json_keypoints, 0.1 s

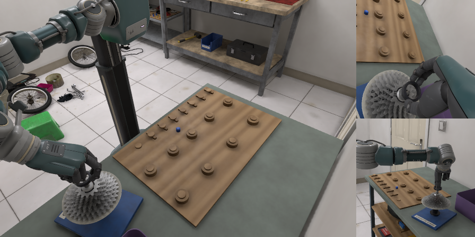R 428 -586 181, 2 2 -100, 72 69 3, 35, tips 15 22 124, 24 72 125, 6 71 125, -10 43 56, -22 42 51. Base. Camera 815 -719 653, -42 61 -67, 84 55 -4
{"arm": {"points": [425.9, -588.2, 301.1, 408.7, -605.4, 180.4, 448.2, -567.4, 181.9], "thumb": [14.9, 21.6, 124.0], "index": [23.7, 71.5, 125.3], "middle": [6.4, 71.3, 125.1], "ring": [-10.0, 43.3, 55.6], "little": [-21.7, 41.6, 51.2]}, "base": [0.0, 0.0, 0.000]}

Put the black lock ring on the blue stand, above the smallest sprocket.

{"arm": {"points": [426.0, -587.7, 298.0, 413.8, -599.9, 177.6, 442.7, -572.1, 178.5], "thumb": [16.3, 35.4, 121.1], "index": [22.7, 64.0, 123.3], "middle": [6.3, 63.8, 123.0], "ring": [-10.2, 43.6, 55.4], "little": [-21.1, 41.1, 51.6]}, "base": [-0.1, 0.0, 0.000]}
